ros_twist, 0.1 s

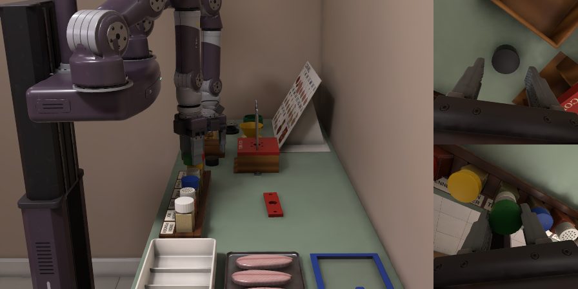R 223 90 144, -1 -1 -100, 60 -80 0, 46. L 263 430 54, 0 -1 -100, 93 36 0, 64. Base. Camera 356 -1360 649, -4 95 -31, 100 3 -3

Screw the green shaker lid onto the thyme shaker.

right_twist: {linear: {x: 0.004, y: 0.005, z: -0.049}, angular: {x: 0.00, y: 0.00, z: 0.00}}
right_gripper: {position: 0.036}
left_twist: {linear: {x: 0.002, y: 0.005, z: -0.002}, angular: {x: 0.00, y: 0.00, z: 0.00}}
left_gripper: {position: 0.064}
cmd_vel: {linear: {x: 0.000, y: 0.000}, angular: {z: 0.00}}
